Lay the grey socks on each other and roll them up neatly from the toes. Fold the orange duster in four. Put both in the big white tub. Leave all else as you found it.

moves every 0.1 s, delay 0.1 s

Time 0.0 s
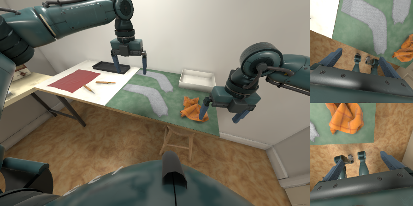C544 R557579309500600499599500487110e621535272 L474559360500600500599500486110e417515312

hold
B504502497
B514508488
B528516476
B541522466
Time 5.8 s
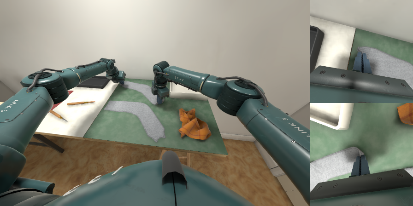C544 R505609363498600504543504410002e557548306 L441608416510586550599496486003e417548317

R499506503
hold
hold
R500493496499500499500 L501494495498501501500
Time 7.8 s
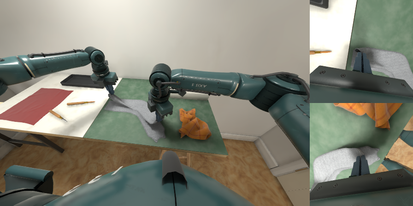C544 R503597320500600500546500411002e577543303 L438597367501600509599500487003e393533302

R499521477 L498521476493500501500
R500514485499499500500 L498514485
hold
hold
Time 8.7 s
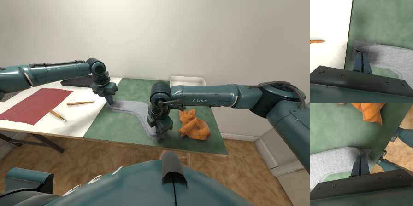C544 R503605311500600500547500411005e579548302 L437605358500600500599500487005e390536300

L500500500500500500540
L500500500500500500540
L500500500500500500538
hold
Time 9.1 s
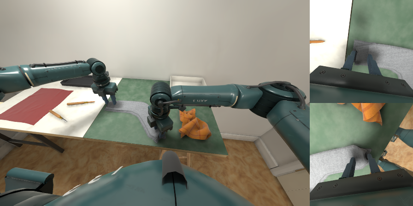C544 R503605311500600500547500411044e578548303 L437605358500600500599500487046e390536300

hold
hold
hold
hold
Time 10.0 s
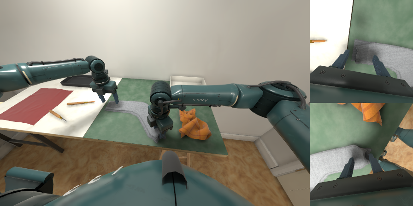C544 R503604311500600500547500412044e579547303 L437601358500600500599500487070e390534300

R501490499 L517473494505487479500
R501490498 L521475493507483473500
R500491499 L524475492508481470500
R500493500 L524474491508480469500
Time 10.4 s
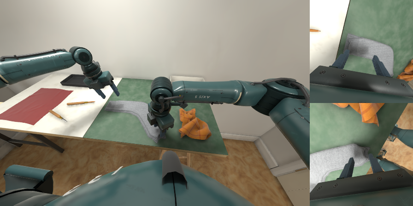C544 R504600310500600500547500411044e579545303 L444589355526596509596473503070e382534291

R499494501 L524473491505481469500
R498494503 L524472490501481468500
R495496507 L525471489497482468500
R493500512 L524470488493483468500
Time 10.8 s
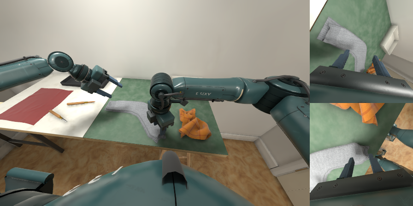C544 R503597311500600500547500412044e579544303 L454578351561574529570433525070e373538277

R492503515 L524469488491484467500
R491504517 L524468488491484467500
R492503513 L518475491493487475500
R496502507 L508488496496494488500
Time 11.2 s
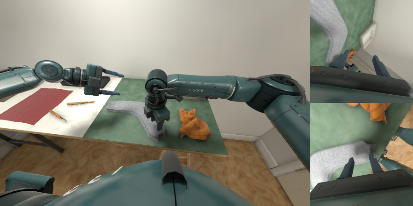C544 R500598317500600500547500411044e574544304 L465564346580544540524415547070e370539268

hold
hold
hold
hold
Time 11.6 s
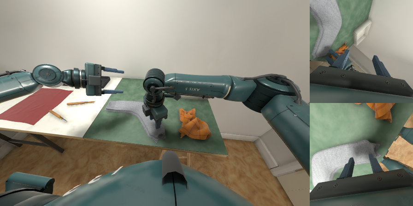C544 R499598318500600500547500412044e573544304 L467561345583537543512415551070e369540267

hold
L501501499
hold
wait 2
R499517501
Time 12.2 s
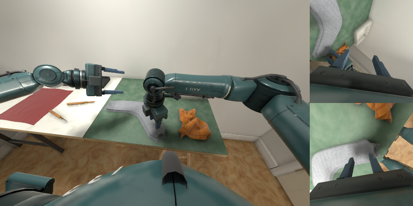C544 R499598318500600500547500412044e573544304 L467562345583537543512415551070e369540267

R499532503
R499532502
R500521501
R500511500
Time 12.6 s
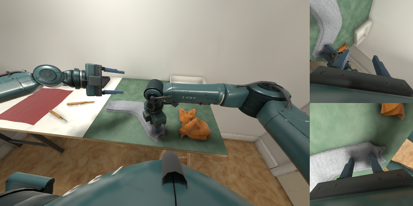C544 R498608319500600500547500412044e572549304 L467562345583537543512415551070e369540267

hold
L500501501500500499500
hold
hold
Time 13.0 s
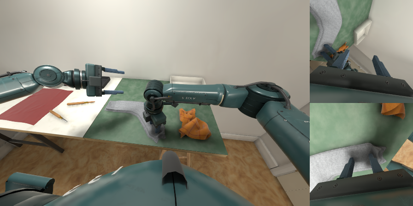C544 R498609319500600500547500412044e572549304 L467562345583536543511414550070e369540267

R500507502500500500490
R499505503500500500490
R498505504500500500490
R498505504500500500490
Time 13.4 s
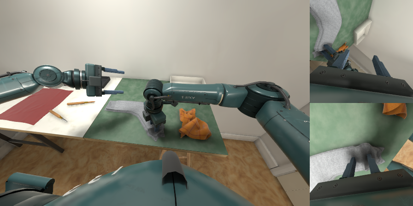C544 R498608320500600500547500412030e572549304 L467562345583536543511415551070e369540267

R498505504500500500490
R498505504500500500490
R498505504500500500490
R498505504500500500492
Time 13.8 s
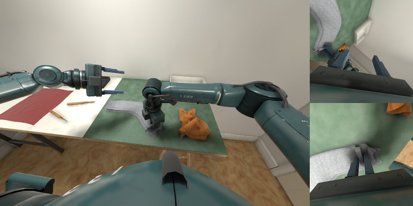C544 R497608322500600500547500412013e571549304 L467562345583536543511415551070e369540267

R499505504500500500494
R499505504
hold
hold
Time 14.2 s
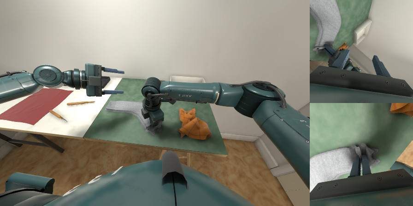C544 R496608323500600500547500412007e570549305 L467562345583536543511415551070e369540267

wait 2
R501491501 L510499497493497492500
R502478502 L521497494486495483500
R504467503500501500500 L525497492484495480500
R506463504 L524497492484495480500
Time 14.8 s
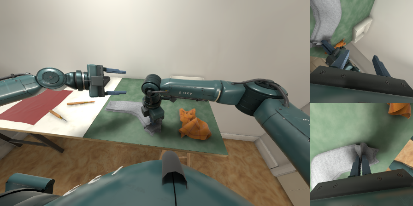C544 R497604323500600500547500412006e570547305 L471561344585531543500419559070e370540268

R510459506500501500500 L522497492485496482500
R513457508500501500500 L521497493485497484500
R515456510500501500500 L519498493486497485500
R517457511500502500500 L519498493486497485500
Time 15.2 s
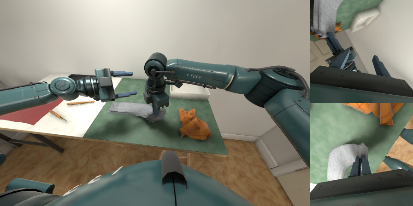C544 R501587326500600500545500411006e573538304 L481560340589517542476439575070e371542272

R519458512500502500500 L518498494486497486500
R522460514500502500500e511475494 L518497494485498487500
R523461515500502500500e511469492 L518498494485498487500
R523462515500502500500e509470491 L518498493485499486500e509512512
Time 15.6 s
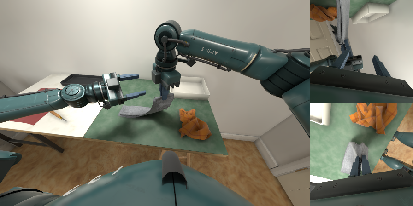C544 R509569331500600500543500410006e577528302 L488559338590508544462463585070e373547277

R522467513500502499500e507472491 L520498493484499485500e509513514
R520474512500502499500e506477491 L521498493482499485500e511514515
R519478512500502500500e505484493 L522499492480499485500
R517482511e504487494 L521498492482499485500
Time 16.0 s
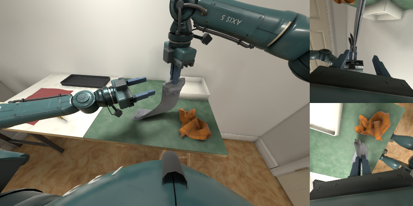C544 R518555337500600500540500408006e581516299 L497558335590500544456493589070e377552282

R511489507500501500500 L514499495488499490500
hold
hold
L500500500
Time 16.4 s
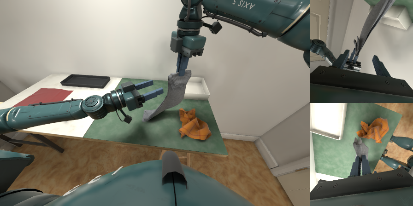C544 R523550340500600500539500408006e582513297 L503557332589495546455516588070e381557287

hold
hold
hold
hold
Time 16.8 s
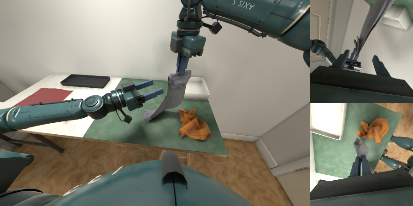C544 R523550340500600500539500408006e582513297 L503557332589495546455515588070e381557287

hold
hold
hold
hold
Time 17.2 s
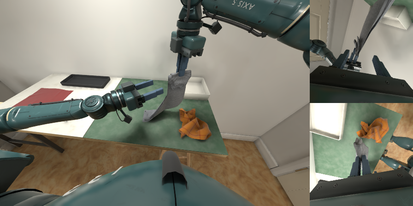C544 R523550340500600500539500408006e582513297 L503557332589495546455515588070e381557287

L509499504501501500500
L519498508502502500500e514498520
L524498510502503500500
L523498509502502500500
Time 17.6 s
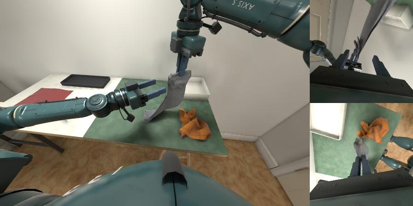C544 R523550340500600500539500408006e582513297 L508557335590494544457514589070e386557293

L523498509502502500500
L523498509502503500500e520497520
L523498509502503500500
L521498508502502500500
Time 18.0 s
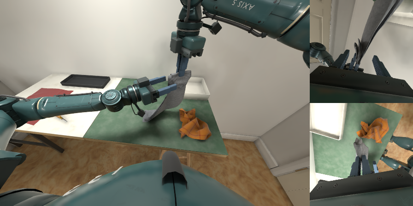C544 R523550340500600500539500408006e582513297 L517556338591493541460511591070e393557300

L513499505
hold
L500500500
hold
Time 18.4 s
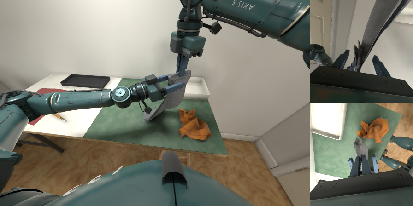C544 R523550340500600500539500408006e582513297 L522556340592493539462510592070e398557304

L500500500500500500460
L500500500500500500460
L500500500500500500460
L500500500500500500460
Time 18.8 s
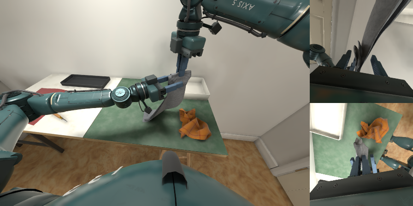C544 R523550340500600500539500408006e582513297 L522556340592493539462510592050e398557304

L500500500500500500460
L500500500500500500460
hold
hold
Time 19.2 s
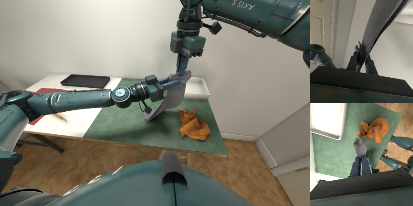C544 R523550340500600500539500408006e582513297 L523556340592493539462510592014e398557304

hold
hold
hold
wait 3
R500500499500500500540
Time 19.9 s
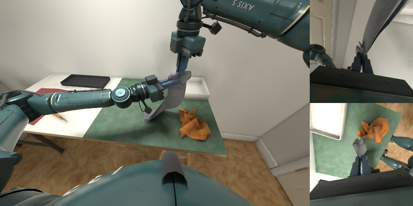C544 R523550340500600500539500408007e582513297 L523556340592493539462510592007e398557304

R500500499500500500540
R500499500499500500540
R500499500499500500540
R500500500500500500540
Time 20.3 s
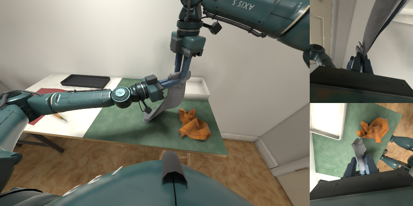C544 R523550340500600500539500408039e582513297 L522556340592493539462510592007e398557304

R500500500500500500540
R500500500500500500540
R500500500500500500540
R500500500500500500538
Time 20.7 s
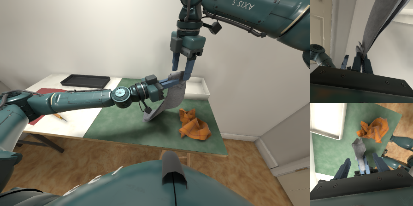C544 R523550340500600500539500408071e582513297 L522556340592493539462510592007e398557304

hold
hold
hold
hold
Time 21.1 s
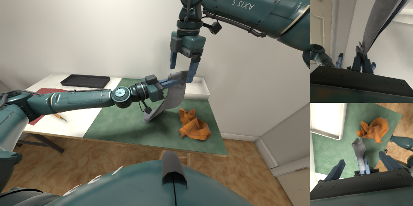C544 R523550340500600500539500408104e582513297 L522556340592493539462510592007e398557304

hold
R500499500
R500491500
R500484500e496488496
R500487500e497488496 Le500490502
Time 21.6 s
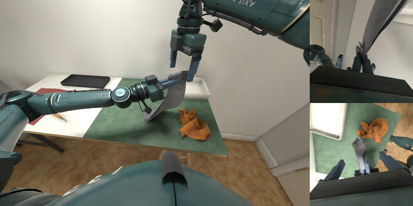C544 R523547340500600500539500408104e581511296 L522556340592493539462510592007e398557304

Le499483504
Le501480505
Le501479505
L500499500e502477505
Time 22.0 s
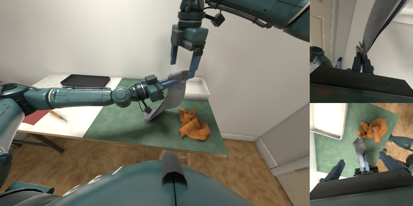C544 R523545340500600500539500408104e581509296 L522556340592493539462510592007e398549306

Le503474505
R500495500 L500499500510500503500e504480504
R500486500e496489496 L500499500529500508500
R500479500e494483494 L500499499543500511500
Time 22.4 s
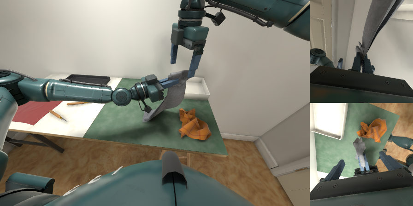C544 R523543340500600500539500408104e580507295 L522556340592490537462490592007e399541307

R500477500e493481493 L500498498548501512500
R500480500e493484493 L501499498549501512500
R501483501 L501500498549500512500
R502488501 L501499497550500512500e503491503
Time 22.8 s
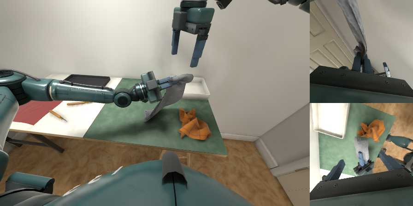C544 R523534341500600500539500408104e577501293 L523555339595483526470427561007e400542308

R502494501499501500500e496494498 L501499497550500512500
R502499501498502499500e496494497 L501500497550501512500
R502502502e496496499 L500501498550501512500
R503503502498502499500e498498500 L500501499551499511500
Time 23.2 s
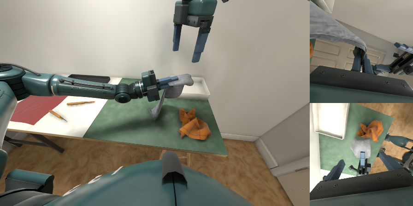C544 R524533341501600498537498407104e576499292 L523555338598485513485401494007e402537309

R503505502498502499500 L501501499551497510500
R503506502498502499500 L501501499550496508500
R503507502498502499500 L500501500550495506500
R504507502497502499500 L500501500550495506500
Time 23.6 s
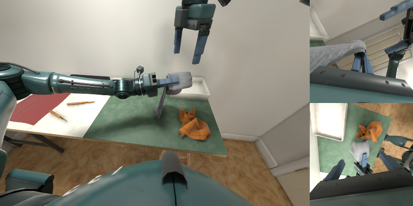C544 R525536342502600495534494406104e575500293 L523556338599488508498431427007e401539308

R503508502497502499500 L499500500550495506500
R503508502 L499500500551496506500
R503507503498502499500 L500500500551496505500e499507499
R503505502 L500500500551496505500
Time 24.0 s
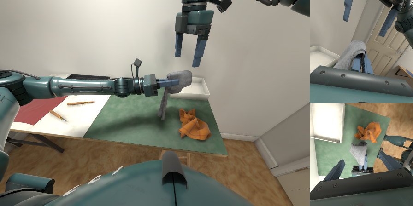C544 R526538343503600492532491406104e575501294 L523556338599491507506490401007e400543308

R501503501 L500500499551496505500
L500500499551497505500
L500500500551497505500
L500501501551497505500
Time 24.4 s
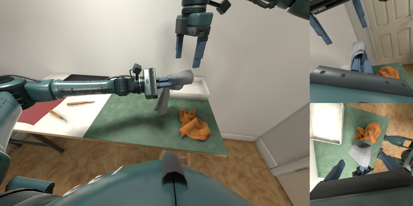C544 R527539343503599490531490405104e574502294 L523556338600493505508560421007e399546307

L500501500551497504500
L500500500551497504500
L500500500551498504500
L500500499550498504500
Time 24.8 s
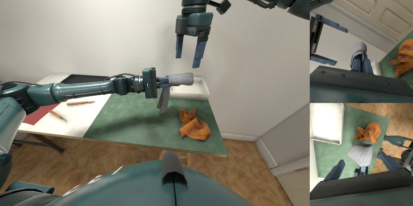C544 R527539343503599490531490405104e574502294 L523556338600495505506599484007e399551306

L500500499550498504500
L500500500551499504500e500505499
L500500500551499504500
L500500500551499504500
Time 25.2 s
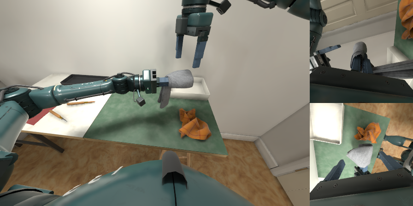C544 R527539343503599490531490405104e574502294 L523556338600497503500578563007e399555305

L500501499551499504500
L500500499551500504500
L500500500550500504500
L500501500550500504500
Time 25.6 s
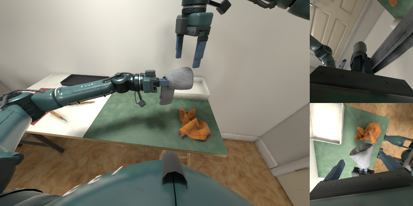C544 R527539343503599490531490405104e574502294 L523556337600500503497523597007e399558304

L500501500551501503500e503509499
L501500500551501503500
L500500500551501504500
L500501499551501505500
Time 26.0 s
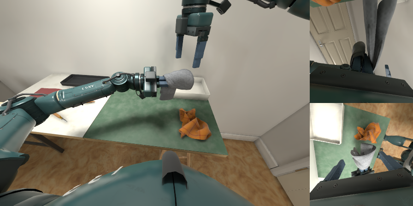C544 R527539343503599490531490405104e574502294 L523556338600502503498451587007e400562304

L500502500551502508500
L500502501551501510500
L500501501551501511500
L499501501551502511500e496487502
